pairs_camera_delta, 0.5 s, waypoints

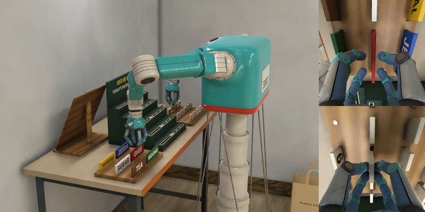R 77 -20 2676, 1 96 29, 40 26 -88, 9, tips 0 -12 122, 10 0 122, 0 10 122, -12 0 122. L -104 167 2041, 1 96 29, -92 12 -37, 33, tips 0 23 123, 23 0 123, 0 -23 123, -23 0 123. Base. Camera 1618, -1 -96 -29

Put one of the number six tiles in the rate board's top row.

R: position x=-39 y=-55 z=-86 rotation rx=+0.0 ry=+0.1 rz=-0.4 grip=-8 thumb thumb_x=+0 thumb_y=+14 thumb_z=-9 index index_x=-21 index_y=+0 index_z=-14 middle middle_x=+0 middle_y=-22 middle_z=-15 ring ring_x=+23 ring_y=+0 ring_z=-15 | L: position x=+0 y=+0 z=+0 grip=+1 thumb thumb_x=+0 thumb_y=+0 thumb_z=+0 index index_x=+1 index_y=+0 index_z=-1 middle middle_x=+0 middle_y=-1 middle_z=-1 ring ring_x=+0 ring_y=+0 ring_z=-1 | base forward=+0 left=+0 turn_left=+0.0
